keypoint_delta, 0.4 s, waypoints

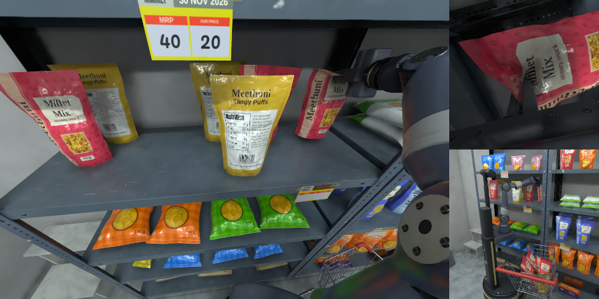R 366 104 525, -7 21 98, 2 98 -21, 2. Base. Head 13 38. Camera 1616, 0 61 79, 100 0 0

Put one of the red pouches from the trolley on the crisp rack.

R500504501500502499500493502 B500500500 E499500
